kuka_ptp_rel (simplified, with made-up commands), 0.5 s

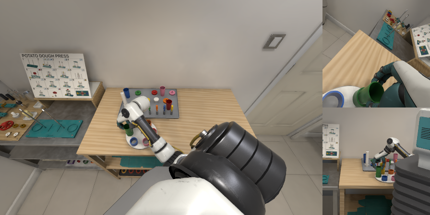R joints 9 2 109 25 -89 -33, 456 -173 86, 0 0 -100, 77 64 0, 35, tips 14 20 124, 24 70 125, 6 70 125, -10 42 56, -22 41 51. Torso joints 463. Base. Head -44 50. Camera 45 -57 710, 46 -45 -76, -70 -72 0

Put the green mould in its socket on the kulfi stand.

PTP_REL {A1 0.45, A2 0.02, A3 1.24, A4 0.01, A5 -1.53, A6 0.69}
GRIP(56.6)
SET_thumb({thumb_x -0.2, thumb_y -19.6, thumb_z 1.9})
SET_index({index_x 0.7, index_y 14.5, index_z 1.0})
SET_middle({middle_x 0.1, middle_y 16.6, middle_z 0.9})
SET_ring({ring_x 0.3, ring_y -1.4, ring_z 2.5})
SET_little({little_x 0.1, little_y -2.0, little_z 2.1})
